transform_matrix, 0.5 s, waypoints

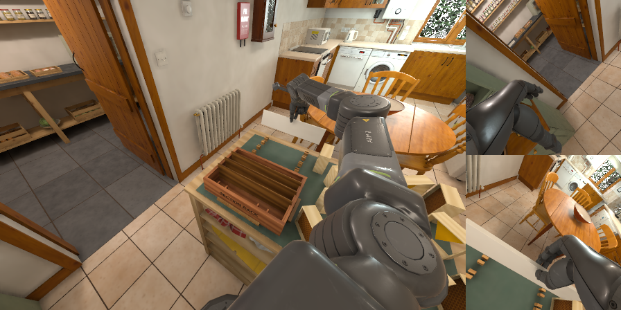R 442 -772 195, 0 0 -100, 26 -97 0, 4, tips 15 36 124, 24 54 126, 7 55 126, -10 41 58, -21 39 55. L 458 427 531, 0 0 -100, -100 0 0, 96, tips 15 12 123, 21 -106 124, 4 -106 125, -13 -107 122, -28 -104 102. Base. Head -40 41. Camera 57 -55 617, 57 -48 -66, -64 -77 0
right matrix: 0.967 0.256 0.000 0.442 0.256 -0.967 0.002 -0.772 0.000 -0.002 -1.000 0.195; gripper: 0.004; thumb: 0.015 0.036 0.124; index: 0.024 0.054 0.126; middle: 0.007 0.055 0.126; ring: -0.010 0.041 0.058; little: -0.021 0.039 0.055
left matrix: 0.000 -1.000 -0.003 0.458 -1.000 0.000 -0.003 0.427 0.003 0.003 -1.000 0.531; gripper: 0.096; thumb: 0.015 0.012 0.123; index: 0.021 -0.106 0.124; middle: 0.004 -0.106 0.125; ring: -0.013 -0.107 0.122; little: -0.028 -0.104 0.102
base: 0.000 0.000 0.000
head: -0.694 0.722

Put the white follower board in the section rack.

right matrix: 0.967 0.256 -0.002 0.442 0.256 -0.967 0.003 -0.772 -0.002 -0.004 -1.000 0.228; gripper: 0.000; thumb: 0.016 0.046 0.121; index: 0.023 0.049 0.124; middle: 0.006 0.051 0.124; little: -0.020 0.038 0.056
left matrix: 0.000 -1.000 -0.003 0.458 -1.000 0.000 -0.005 0.427 0.005 0.003 -1.000 0.531
